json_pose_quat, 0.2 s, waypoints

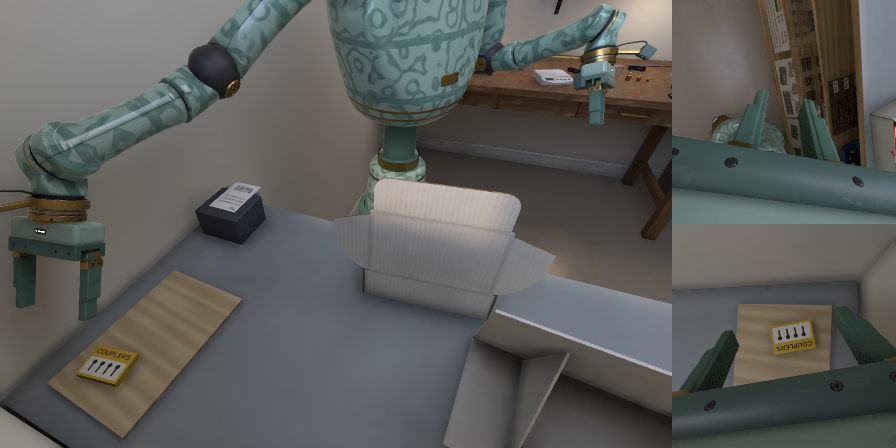R 185 -847 176, 39 -43 -81, -74 -67 0, 98. L 377 269 205, 44 -27 -86, 9 -94 34, 32. Base. Camera 671 -684 559, -64 42 -64, 58 82 -4
{"right": {"position": [0.185, -0.847, 0.176], "rotation": [0.126, 0.870, -0.387, 0.279], "gripper": 0.098}, "left": {"position": [0.377, 0.269, 0.205], "rotation": [0.159, 0.959, 0.085, 0.217], "gripper": 0.032}, "base": [0.000, 0.000, 0.000]}

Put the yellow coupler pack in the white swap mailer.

{"right": {"position": [0.185, -0.846, 0.154]}, "left": {"position": [0.378, 0.268, 0.184], "rotation": [0.160, 0.959, 0.085, 0.217]}}
